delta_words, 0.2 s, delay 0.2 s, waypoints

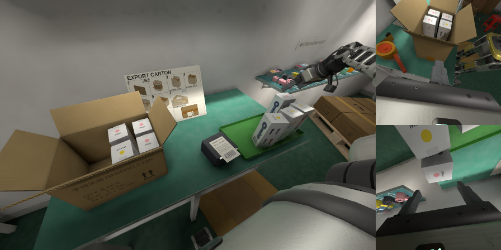R 524 299 580, -14 84 53, -97 0 -26, 90. L -522 247 93, 72 58 39, 48 0 -88, 0. Base. Head -26 44. Camera 523, 0 69 72, 100 0 0

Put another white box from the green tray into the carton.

R left 8 down 56 away 2 cw 3 L up 1 away 1 tipaway 0 open 1 B500500500 E503499
